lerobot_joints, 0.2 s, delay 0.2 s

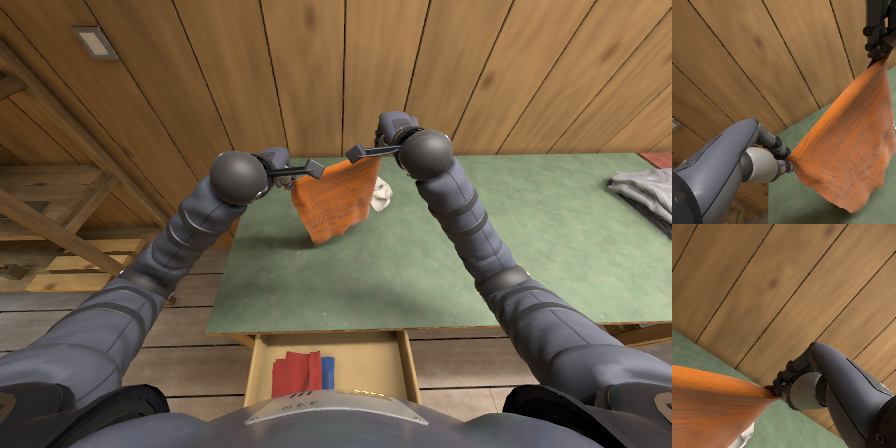R joints 44 20 -34 120 3 -87 37, 604 -108 1143, 54 3 -84, 84 5 54, 0, tips 14 42 124, 22 50 126, 3 49 125, -12 47 122, -27 49 109. L joints 45 26 -40 130 15 -103 56, 526 108 1096, 31 -9 -95, -95 -7 -30, 0, tips 14 -42 125, 22 -51 126, 9 -51 127, -12 -47 121, -27 -49 109. Torso joints 748. Base. Head 0 52. Camera 125 0 1453, 62 0 -79, 0 -100 0
{"right_j1.pos": 44.2, "right_j2.pos": 19.8, "right_j3.pos": -33.8, "right_j4.pos": 120.2, "right_j5.pos": 3.4, "right_j6.pos": -86.6, "right_j7.pos": 37.3, "right_grip.pos": 0, "right_thumb_x.pos": 14.5, "right_thumb_y.pos": 42.3, "right_thumb_z.pos": 124.2, "right_index_x.pos": 22.3, "right_index_y.pos": 50.4, "right_index_z.pos": 125.7, "right_middle_x.pos": 3.4, "right_middle_y.pos": 48.9, "right_middle_z.pos": 124.5, "right_ring_x.pos": -12.2, "right_ring_y.pos": 47.2, "right_ring_z.pos": 121.8, "right_little_x.pos": -27.4, "right_little_y.pos": 49.0, "right_little_z.pos": 109.1, "left_j1.pos": 45.2, "left_j2.pos": 26.3, "left_j3.pos": -40.1, "left_j4.pos": 129.5, "left_j5.pos": 14.7, "left_j6.pos": -103.0, "left_j7.pos": 55.6, "left_grip.pos": 0, "left_thumb_x.pos": 14.4, "left_thumb_y.pos": -42.2, "left_thumb_z.pos": 125.4, "left_index_x.pos": 22.1, "left_index_y.pos": -50.6, "left_index_z.pos": 125.7, "left_middle_x.pos": 8.5, "left_middle_y.pos": -50.7, "left_middle_z.pos": 126.9, "left_ring_x.pos": -12.1, "left_ring_y.pos": -47.1, "left_ring_z.pos": 121.1, "left_little_x.pos": -27.1, "left_little_y.pos": -48.8, "left_little_z.pos": 109.1, "t1.pos": 748.4, "forward.pos": 0.0, "left.pos": 0.0, "turn_left.pos": 0.0, "pan.pos": 0.0, "tilt.pos": 52.0}

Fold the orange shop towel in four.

{"right_j1.pos": 45.1, "right_j2.pos": 19.9, "right_j3.pos": -32.9, "right_j4.pos": 118.0, "right_j5.pos": 7.8, "right_j6.pos": -86.8, "right_j7.pos": 35.3, "right_grip.pos": 0, "right_thumb_x.pos": 19.8, "right_thumb_y.pos": 75.9, "right_thumb_z.pos": 105.6, "right_index_x.pos": 18.4, "right_index_y.pos": 30.2, "right_index_z.pos": 115.6, "right_middle_x.pos": 5.0, "right_middle_y.pos": 40.5, "right_middle_z.pos": 119.8, "right_ring_x.pos": -12.2, "right_ring_y.pos": 47.1, "right_ring_z.pos": 121.8, "right_little_x.pos": -27.4, "right_little_y.pos": 48.9, "right_little_z.pos": 109.1, "left_j1.pos": 48.4, "left_j2.pos": 32.7, "left_j3.pos": -37.1, "left_j4.pos": 122.8, "left_j5.pos": 22.6, "left_j6.pos": -87.0, "left_j7.pos": 43.3, "left_grip.pos": 0, "left_thumb_x.pos": 19.3, "left_thumb_y.pos": -79.9, "left_thumb_z.pos": 106.1, "left_index_x.pos": 18.4, "left_index_y.pos": -29.2, "left_index_z.pos": 114.9, "left_middle_x.pos": 4.8, "left_middle_y.pos": -37.5, "left_middle_z.pos": 119.2, "left_ring_x.pos": -12.0, "left_ring_y.pos": -47.0, "left_ring_z.pos": 121.2, "left_little_x.pos": -27.1, "left_little_y.pos": -48.8, "left_little_z.pos": 109.1, "t1.pos": 748.0, "forward.pos": -0.1, "left.pos": 0.0, "turn_left.pos": 0.0, "pan.pos": 0.0, "tilt.pos": 52.0}
